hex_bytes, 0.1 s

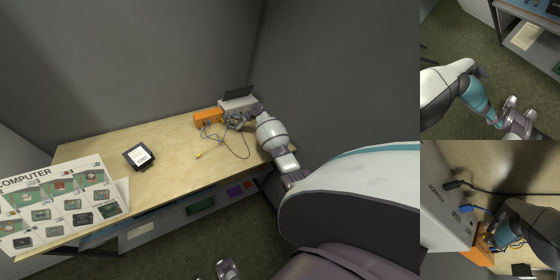R 102 651 749, -91 12 40, 4 98 -19, 0, tips 20 43 153, 24 70 156, 9 56 79. L -234 845 -151, 47 88 7, 88 -47 6, 119, tips 21 14 152, 30 -130 154, 6 -130 154. Base. Head -31 49. Camera 1496, 0 75 66, 100 0 0

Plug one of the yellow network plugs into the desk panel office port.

8057F281080880B7F4FFF7FD80F7FF800800800800800800800800800800800800000800800800800800800800800800800800800800800
